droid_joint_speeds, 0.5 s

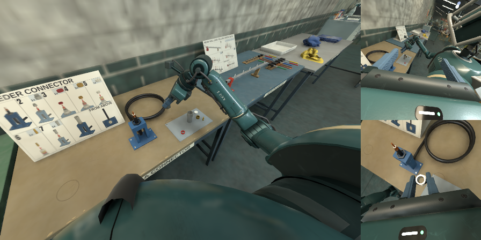R joints 43 29 -26 108 -118 93 -11, 509 -117 213, 34 51 -79, 84 -55 0, 26. L joints 22 51 72 140 -37 87 19, 168 252 498, 45 -89 -7, -89 -45 9, 110. Torso joints 428. Base. Head -21 47. Camera 104 -28 537, 64 -24 -73, -35 -94 0

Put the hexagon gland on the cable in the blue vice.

[0.34, -0.34, -0.24, -0.38, 0.19, 0.07, -0.35, 1.00, 0.00, 0.01, 0.00, 0.00, 0.00, -0.01, 0.00, 0.00, -0.002, 0.000, 0.000, 0.000, 0.00, 0.00]
